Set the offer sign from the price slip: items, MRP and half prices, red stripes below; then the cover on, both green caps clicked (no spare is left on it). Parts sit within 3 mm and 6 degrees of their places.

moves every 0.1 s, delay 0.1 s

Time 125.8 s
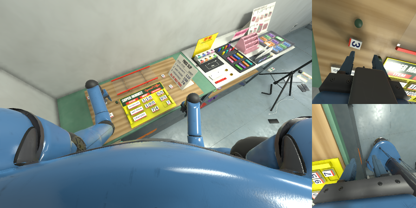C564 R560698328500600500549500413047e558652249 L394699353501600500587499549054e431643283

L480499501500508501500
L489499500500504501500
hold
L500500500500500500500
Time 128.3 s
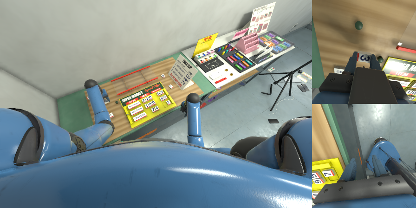C564 R560698328500600500549500413047e558652249 L403698354499600501582500557039e436645280

L565499498499477499500
L566500498500477499500
L566501499500477499500
L566501499500477499500
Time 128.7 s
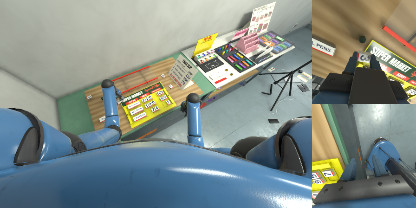C564 R560698328500600500549500413047e558652249 L431697353500600500558500582039e445648275

L567500498500477499500
L567500498500477499500
L567500499500477500500
L567500499500476500500
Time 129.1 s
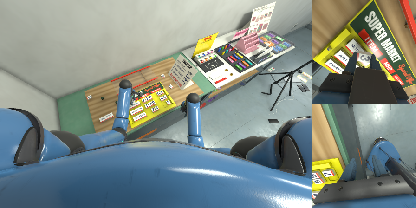C564 R560698328500600500549500413047e558652249 L461697353499600500526500596039e453648274

L567500499500476499500
L566500499501477499500
L566500499501477499500
L567500499500477499500
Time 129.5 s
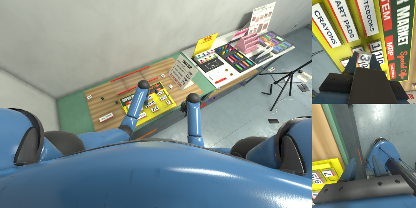C564 R560698328500600500549500413047e558652249 L490698352499600500490500600039e461646277

L566500499500477499500
L559501499500480499500
L550502500500483499500
L539506500500486499500
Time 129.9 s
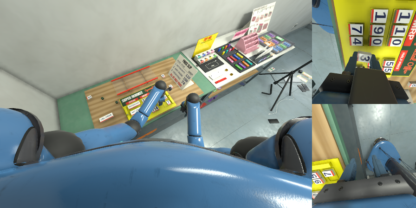C564 R559698328500600500549500413047e558652249 L515698352500600500461500592039e473642284

L528509500501490499500
L515509500501495500500
L506507500500498500500
L502503500
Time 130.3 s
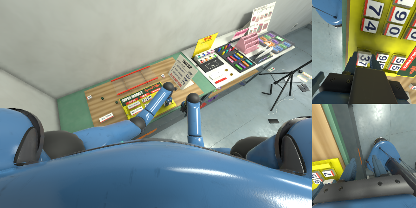C564 R560698328500600500549500413047e558652249 L523702352500600500452500588039e477639286

hold
L500500500
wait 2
L500503500
L500507500
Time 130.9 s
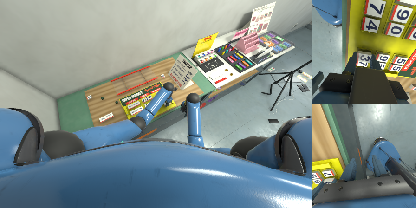C564 R560698328500600500549500413047e558652249 L524703352500600500452500588039e477639287

L500508500
L500506501
L500505500
L500504500
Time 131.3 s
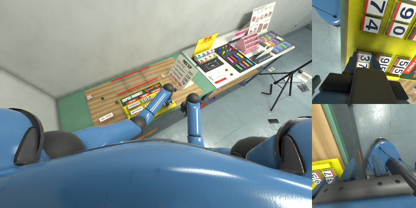C564 R560698328500600500549500413047e558652249 L524706352500600500452500588039e478639287

hold
L500500500
hold
hold
L500500500500500500510
L500500500500500500508
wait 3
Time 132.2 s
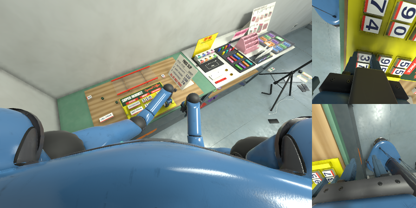C564 R560698328500600500549500413047e558652249 L524706352500600500452500588044e478639287

hold
L500495500
L500487499
L499483499
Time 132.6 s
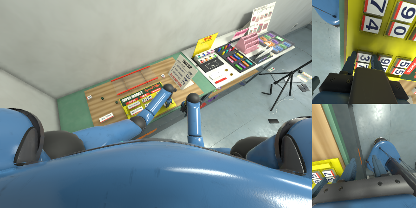C564 R560698328500600500549500413047e558652249 L524705352500600500452500588047e477639287

L500484500
L500489500
L500495500
hold
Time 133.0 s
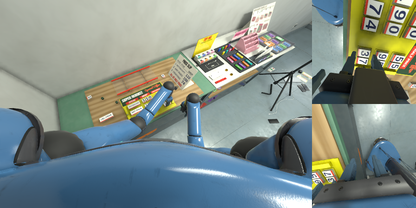C564 R560698328500600500549500413047e558652249 L524699352500600500452500588047e477639287

hold
B501499503
B503497513
B507493527
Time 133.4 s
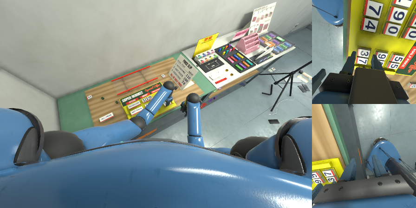C564 R560698329500600500549500413047e558652250 L524699352500600500452500588047e477639287

B511490541
B514488552
B516486561
B518484568
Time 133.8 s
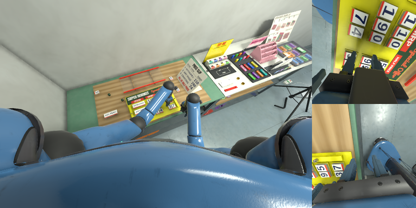C564 R559698328500600500549500413047e558652249 L523699352500600500452500588047e477639287

B519483571
B519484571
B518485568
B516486562
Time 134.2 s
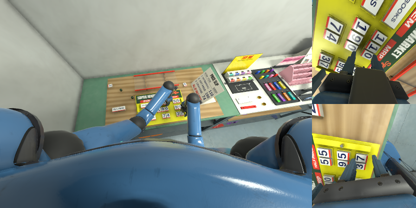C564 R559698328500600500549500413047e558652249 L523699352500600500452500588047e477639287

B513487554
B511490543
B508493529
B504497515
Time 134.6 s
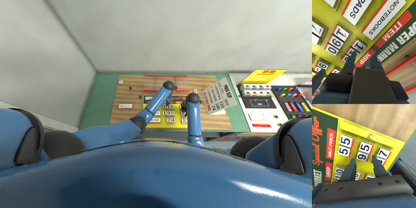C564 R559698328500600500549500413047e558652249 L523699352500600500452500588047e477639286

hold
hold
hold
hold
